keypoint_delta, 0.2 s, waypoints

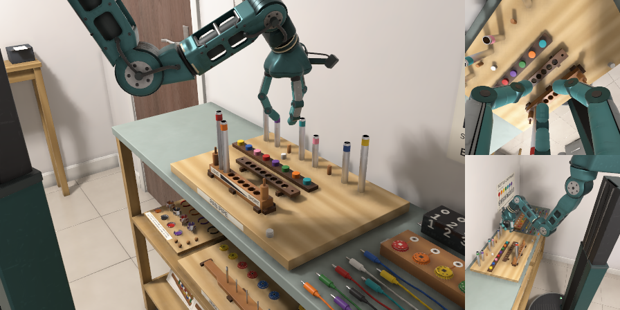R 103 366 949, -1 100 0, -66 -1 -75, 32, tips 0 -24 152, 21 12 153, -21 12 152. Base. Camera 573, -2 44 90, 100 5 0

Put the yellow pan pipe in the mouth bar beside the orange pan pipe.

R557502487502500493501500507t500499500i501500500m500500500 B500500500
